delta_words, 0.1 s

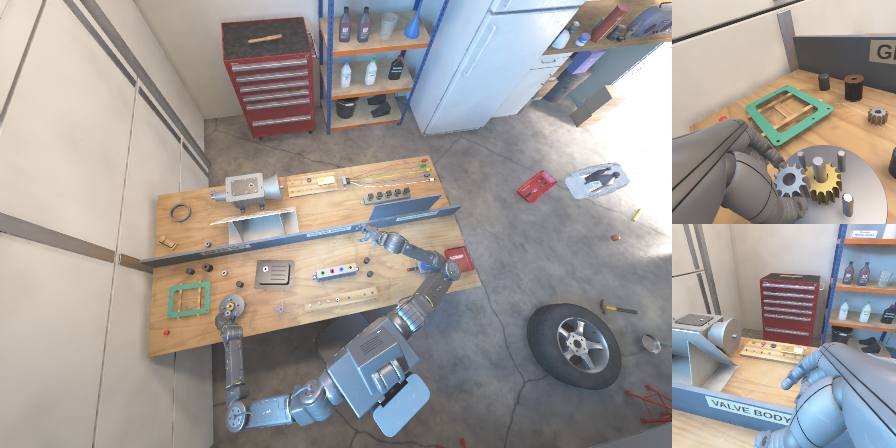R 153 1096 384, -63 78 -6, -9 0 100, 30, tips 13 10 104, 12 69 105, 5 36 62, -8 34 55, -18 33 50. L -486 1340 39, 3 91 42, 100 0 -7, 15, tips 13 -19 104, 12 -57 105, 6 -38 53, -8 -36 47, -18 -35 43. Base. Camera 1447, 4 93 37, 100 -4 0

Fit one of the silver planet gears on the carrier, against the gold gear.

R right 0 tipaway 0 close 1t500500500i500499500m500500500r500500500l500500500 L down 7 close 15t502485497i502515495m500500501r500500500l500500500 B500500500
